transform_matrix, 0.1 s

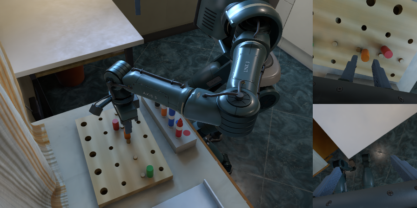R 372 -187 223, 0 0 -100, 0 -100 0, 110. L 428 350 88, 0 0 -100, 36 -93 0, 33. Base. Camera 375 849 727, -6 -67 -74, -100 7 1
right matrix: 1.000 0.000 0.000 0.372 0.000 -1.000 0.000 -0.187 0.000 0.000 -1.000 0.223; gripper: 0.110
left matrix: 0.932 0.362 -0.002 0.428 0.362 -0.932 0.000 0.350 -0.001 -0.001 -1.000 0.088; gripper: 0.033
base: 0.000 0.000 0.000

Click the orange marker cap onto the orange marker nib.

right matrix: 1.000 0.000 0.000 0.372 0.000 -1.000 0.000 -0.187 0.000 0.000 -1.000 0.222
left matrix: 0.932 0.362 -0.001 0.428 0.362 -0.932 0.000 0.350 -0.001 -0.001 -1.000 0.085
